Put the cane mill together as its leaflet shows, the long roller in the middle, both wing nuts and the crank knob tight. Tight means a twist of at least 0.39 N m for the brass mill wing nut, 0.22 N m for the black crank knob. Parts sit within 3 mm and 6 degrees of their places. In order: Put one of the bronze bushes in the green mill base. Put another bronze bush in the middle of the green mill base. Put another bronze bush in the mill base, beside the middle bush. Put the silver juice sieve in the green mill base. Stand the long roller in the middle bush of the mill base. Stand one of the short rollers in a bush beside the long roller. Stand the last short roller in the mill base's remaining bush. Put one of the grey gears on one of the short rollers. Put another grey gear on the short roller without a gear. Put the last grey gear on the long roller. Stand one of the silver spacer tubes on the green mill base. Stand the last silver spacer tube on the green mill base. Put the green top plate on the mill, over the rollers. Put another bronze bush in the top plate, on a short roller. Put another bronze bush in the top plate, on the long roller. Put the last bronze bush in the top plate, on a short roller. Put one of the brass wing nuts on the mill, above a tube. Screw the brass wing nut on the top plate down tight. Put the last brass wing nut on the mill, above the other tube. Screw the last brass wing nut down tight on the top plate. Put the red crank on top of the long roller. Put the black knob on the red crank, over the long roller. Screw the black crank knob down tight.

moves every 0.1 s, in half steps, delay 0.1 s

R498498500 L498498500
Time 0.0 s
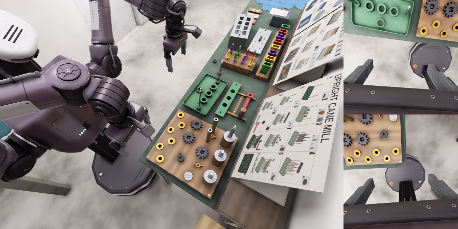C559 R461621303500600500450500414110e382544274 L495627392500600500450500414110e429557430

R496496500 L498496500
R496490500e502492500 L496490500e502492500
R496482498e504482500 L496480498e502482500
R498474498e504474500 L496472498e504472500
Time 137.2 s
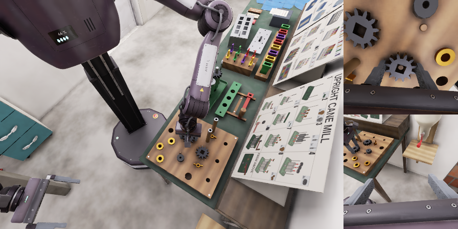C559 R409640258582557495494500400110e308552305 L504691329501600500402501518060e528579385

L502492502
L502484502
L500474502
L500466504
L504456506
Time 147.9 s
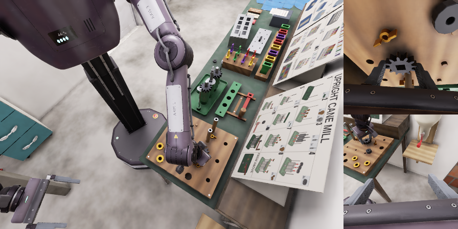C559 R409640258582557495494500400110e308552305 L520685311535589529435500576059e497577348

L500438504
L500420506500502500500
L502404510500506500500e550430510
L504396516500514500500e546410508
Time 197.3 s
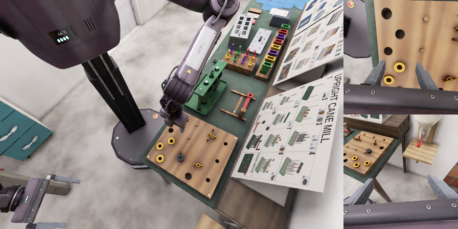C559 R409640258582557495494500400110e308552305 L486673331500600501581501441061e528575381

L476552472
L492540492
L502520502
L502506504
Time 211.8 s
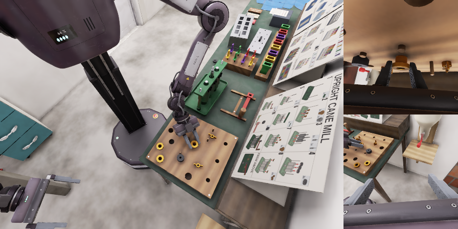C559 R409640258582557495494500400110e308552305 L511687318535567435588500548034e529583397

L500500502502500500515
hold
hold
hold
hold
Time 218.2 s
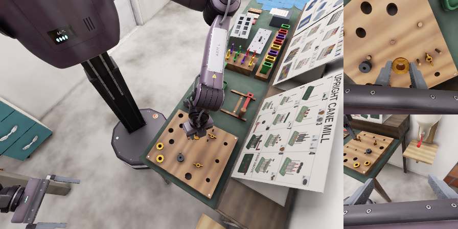C559 R409640258582557495494500400110e308552305 L515670328500600500594500534035e534568392

L546462586500504502500
L546468588502504502500
L548470586502504500500
L548468586500504500500
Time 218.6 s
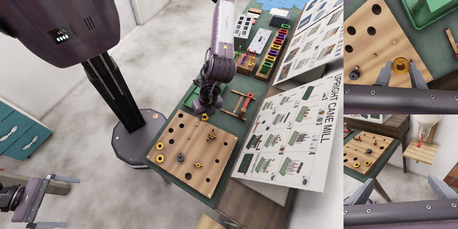C559 R409640258582557495494500400110e308552305 L525662346500600500595500531035e537561412

L548468588500504500500
L546468586500504500500
L546468586500504500500
L548468586500504500500
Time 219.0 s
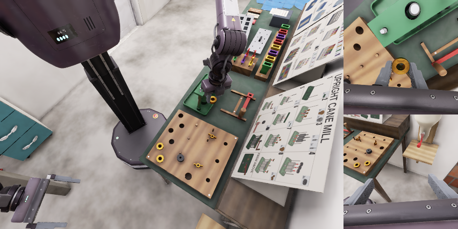C559 R409640258582557495494500400110e308552305 L536655365500600500596500528035e535553432

L548468586500504500500
L546468586500504500500
L544468588502504500500
L538468590502504500500
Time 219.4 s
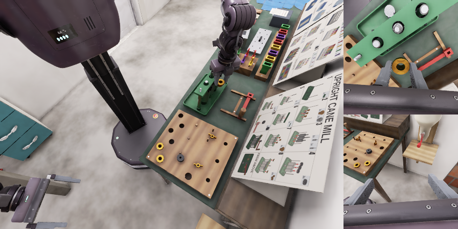C559 R409640258582557495494500400110e308552305 L546649384500600500597500525035e528546448

L532470594500504500500e458478560
L510476588e452480560
L476488578e452478552
L462502558e462482538
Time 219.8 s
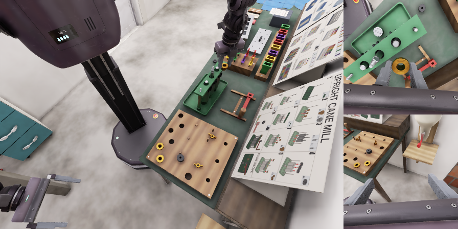C559 R409640258582557495494500400110e308552305 L548644403500600500597500523035e517540461

L474514528
L490518508
hold
hold
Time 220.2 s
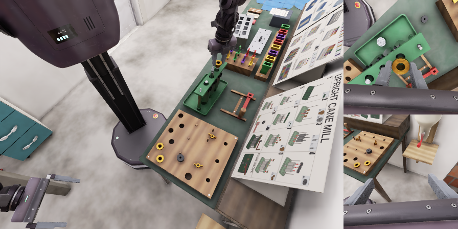C559 R409640258582557495494500400110e308552304 L545647407500600500597500523035e515539463

hold
hold
hold
hold
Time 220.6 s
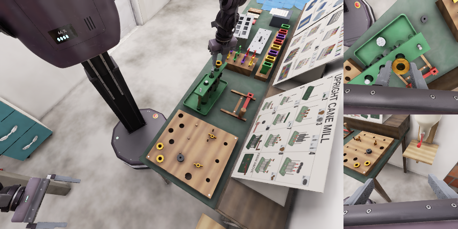C559 R409640258582557495494500400110e308552305 L545647407500600500597500523035e515539463

L498500500
hold
L496498500
hold
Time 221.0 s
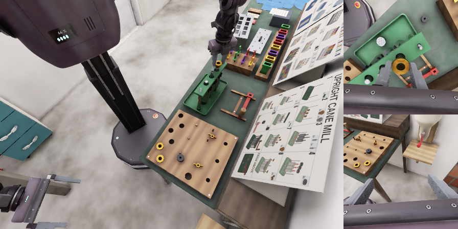C559 R409640258582557495494500400110e308552304 L545647406500600500597500523035e515539463

L498498502
hold
L500502502500502500500
L500504502
L498506502
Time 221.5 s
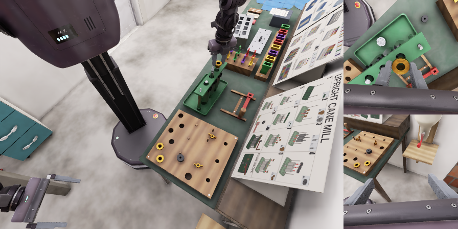C559 R409640258582557495494500400110e308552305 L545647407500600500598500522035e516540463

L498508502
L498508502
L498508502
L498510502
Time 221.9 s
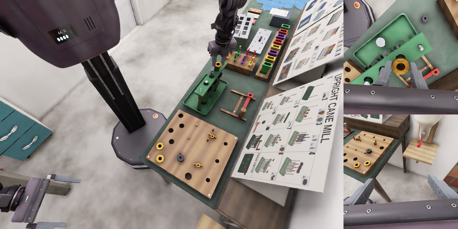C559 R409640258582557495494500400110e308552305 L545649407500600500598500522035e516540462

L498510502
L498508502
L498508502
L498508502
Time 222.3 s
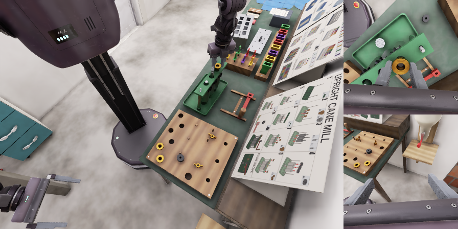C559 R409640258582557495494500400110e308552305 L545652407500600500598500522035e517540461

L498510502
L498510502
L498508502
L498508502
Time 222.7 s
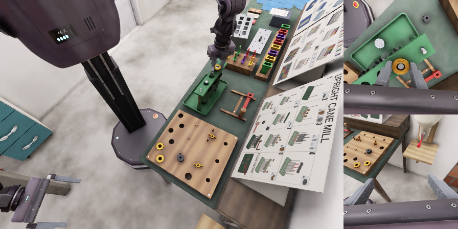C559 R409640258582557495494500400110e308552305 L545654407500600500598500522035e518540460

L498510502
L498510502
L498508502
hold
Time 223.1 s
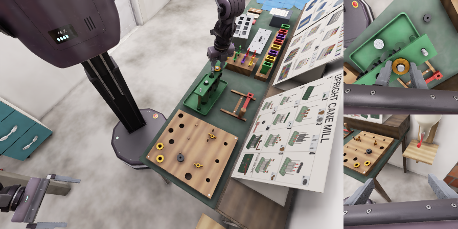C559 R409640258582557495494500400110e308552305 L545657407500600500598500522035e519541459

hold
L498498502
hold
hold
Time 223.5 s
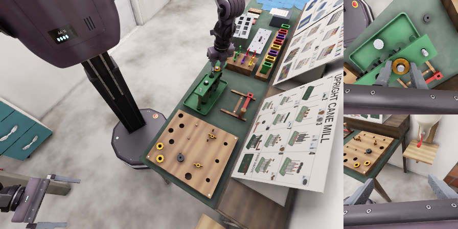C559 R409640258582557495494500400110e308552305 L545657407500600500598500522035e519541459

hold
L498500502500500500514
hold
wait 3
L500498500
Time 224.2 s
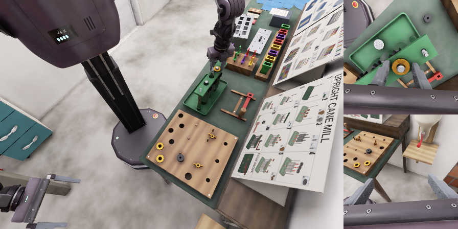C559 R409640258582557495494500400110e308552305 L544657407500600500598500522049e519541459

L500492500
L498480500
L488470504
L468466508
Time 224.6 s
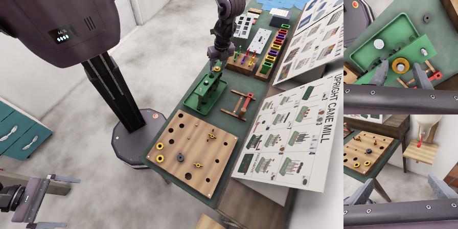C559 R409640258582557495494500400110e308552305 L544654407500600500598500522049e517540461

L442472514
L416486516
L402500506e478490516
L402512480500502500500e502506500
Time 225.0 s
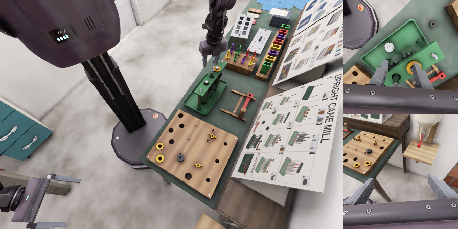C559 R409640258582557495494500400110e308552305 L530650409500600500598500522049e511536466

L414522454500504500500
L424528438500504502500
L430530430500504502500
L436530424500504500500
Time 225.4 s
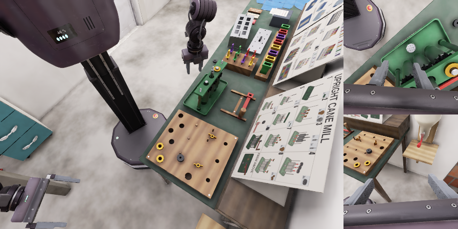C559 R409640258582557495494500400110e308552304 L512655398500600500598500520049e522543456

L440532420500504500500
L442532420500504500500
L442532420500506500500
L444530420e530560374
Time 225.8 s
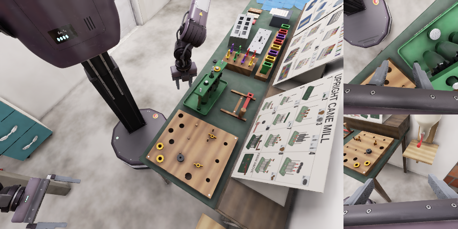C559 R409640258582557495494500400110e308552304 L499662381500600501599500516049e535557431

L444530418498504500500e516554374
L446532418498506500500e502550376
L444532420
L446528418500504500500
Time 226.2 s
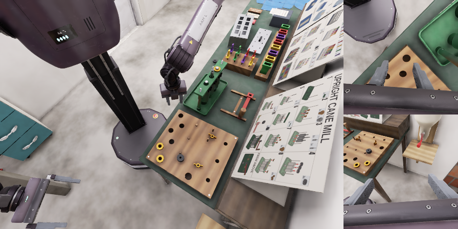C559 R409640258582557495494500400110e308552305 L486669362500600500599500513049e536568404

L448526416500504500500
L450524412498504500500
L456518410
L462512408500502500500
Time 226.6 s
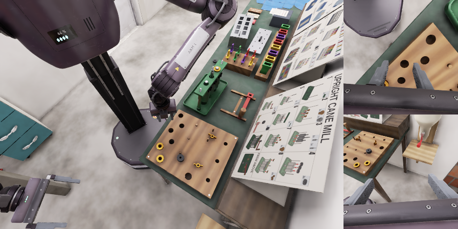C559 R409640258582557495494500400110e308552305 L475675342500600500599500510049e527577382

L468512408
L474520412
L484528432
L492532464
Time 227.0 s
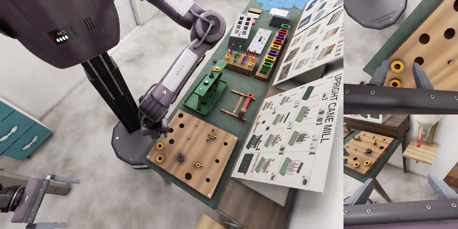C559 R409640258582557495494500400110e308552305 L468679322500600501600500510049e517580368

L498526492
L500514502
L502502504
hold
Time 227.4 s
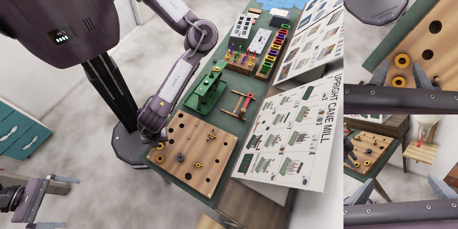C559 R409640258582557495494500400110e308552305 L468684320500600501600500510049e515582367

hold
hold
hold
L504500504
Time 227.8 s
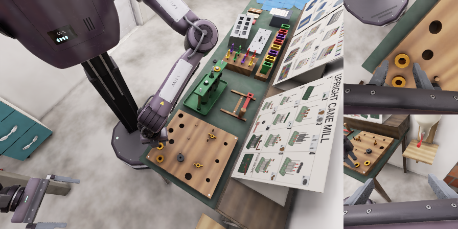C559 R409640258582557495494500400110e308552305 L468684320500600501600500510049e515582367

hold
hold
hold
L502506502
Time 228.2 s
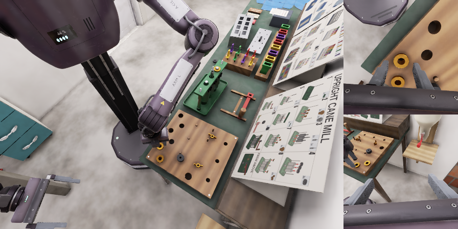C559 R409640258582557495494500400110e308552305 L468684320500600501600500510049e515582367

L502514502
L502520504498502500500
L500524504
L500522504
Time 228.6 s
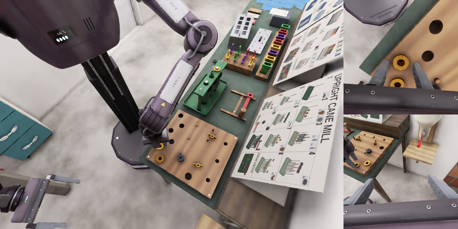C559 R409640258582557495494500400110e308552305 L469688320500600500600500509049e514584367

L500516502
hold
L500502502
hold
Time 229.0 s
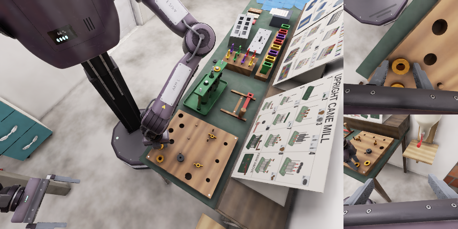C559 R409640258582557495494500400110e308552305 L468691320500600500600500509049e514585367

hold
L500498504500500500475
hold
L502498502
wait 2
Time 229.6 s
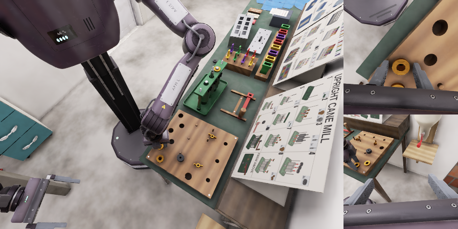C559 R409640258582557495494500400110e308552305 L469691320500600500600500509039e514585367

hold
L500498502
L500488502
L500476502
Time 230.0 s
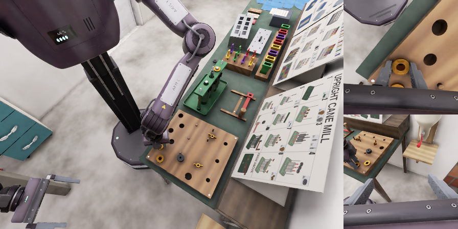C559 R409640258582557495494500400110e308552305 L468690320500600500600500509035e514584367

L500466502
L502460504
L510450512
L520442524
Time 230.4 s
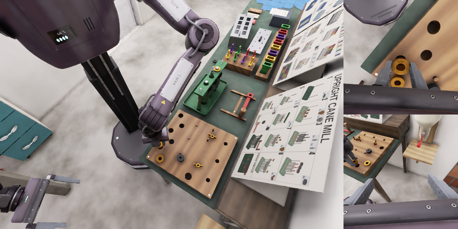C559 R409640258582557495494500400110e308552305 L469681321500600500600500509035e517581369

L536440540500502500500
L548442556
L556448566500502502500e552458564
L560452568500504500500
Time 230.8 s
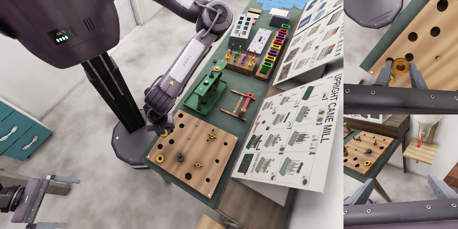C559 R409640258582557495494500400110e308552305 L479669332500600499600500507035e529572380

L560456570
L558456570502504500500
L560456570
L560458570500502500500
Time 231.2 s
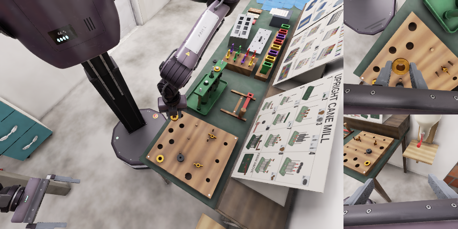C559 R409640258582557495494500400110e308552305 L492659347500600500600500505035e537564400

L560458570500504500500
L560456570
L560456568500502500500
L560456568500504500500
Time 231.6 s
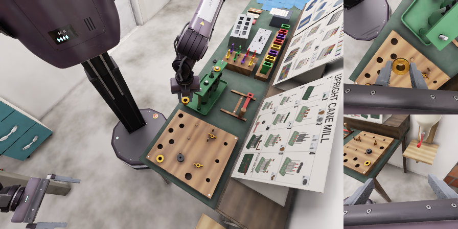C559 R409640258582557495494500400110e308552305 L505649362500600499600500502035e537555424

L560458570
L560456570502502500500
L558456570502504500500
L560458568500504500500
